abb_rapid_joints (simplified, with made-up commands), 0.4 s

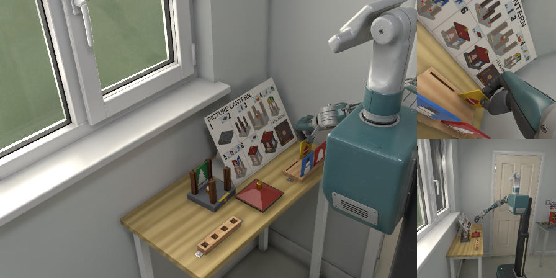R joints 15 71 -46 80 19 -27 45, 496 -538 94, 7 -34 -94, 99 -5 9, 0, tips 15 39 124, 24 52 126, 6 53 125, -10 40 63, -21 39 56. Torso joints 825. Base. Camera -240 871 1192, 54 -62 -57, -77 -64 -5
MoveAbsJ [14.6,70.6,-45.7,80.4,19.3,-26.7,45.3], v10, fine, tool0;
g_MoveTo 0.0;
Set_thumb [15.1,38.6,123.8];
Set_index [23.6,52.1,125.8];
Set_middle [6.0,52.9,124.8];
Set_ring [-9.6,40.3,62.9];
Set_little [-21.3,39.5,56.4];
Set_torso [825.5];
Set_base [0.0,0.0,0.0];

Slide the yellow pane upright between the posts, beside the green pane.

MoveAbsJ [14.8,73.5,-45.5,83.9,21.5,-28.3,45.1], v50, fine, tool0;
g_MoveTo 0.6;
Set_thumb [17.2,54.0,118.3];
Set_index [21.5,43.0,121.6];
Set_middle [5.6,47.2,121.7];
Set_ring [-9.6,40.3,58.9];
Set_little [-20.8,40.2,53.0];
